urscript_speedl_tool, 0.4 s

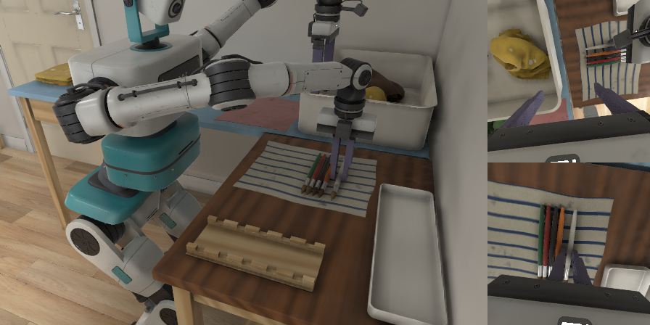R 238 498 794, 0 100 0, 92 0 -40, 17. L 215 328 1012, 0 100 0, -39 0 -92, 128. Base. Camera 516, -1 50 86, 100 1 0

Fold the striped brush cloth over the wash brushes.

speedl(in_tool([-0.068, 0.042, -0.100, 0.00, 0.00, 0.00]), a=5) # right
rq_move(191) # right
speedl(in_tool([0.115, 0.063, 0.007, 0.00, 0.00, -1.21]), a=5) # left
rq_move(82) # left
set_base([0.000, 0.000, 0.000])
